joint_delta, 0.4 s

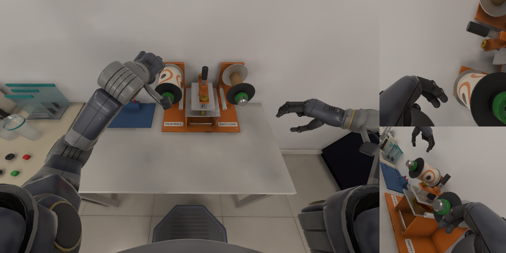R joints 90 49 -54 94 104 -88 -56, 419 -354 261, 30 36 -88, 57 67 47, 60, tips 15 9 124, 24 84 125, 6 84 125, -10 40 66, -22 39 60. L joints 32 59 -56 116 15 -87 7, 555 137 352, 57 32 -76, -77 52 -36, 58, tips 15 -10 125, 24 -83 125, 6 -83 126, -10 -41 66, -22 -39 59. Torso joints 578. Base. Head 0 54. Camera 106 -1 669, 58 0 -81, 0 -100 0

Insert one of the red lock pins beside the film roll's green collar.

Rt500500500i500500500m500500500r500500499l500500500 L540519587349593532453501t500500500i500500500m500500500r500500499l500500500 B500500500
